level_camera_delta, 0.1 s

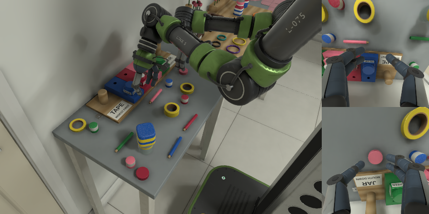R 126 641 876, -3 100 -4, -52 -5 -85, 47, tips 0 -33 145, 12 31 146, -12 31 147. L -36 577 646, 0 100 0, -53 0 -85, 47, tips 0 33 145, 12 -31 146, -12 -32 146. Base. Camera 689, 2 72 69, 100 -3 0

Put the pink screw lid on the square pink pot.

R500514500500500500501t500500500i500500500m500500500 L500500500500500500501t500500500i500500500m500500500 B500500500
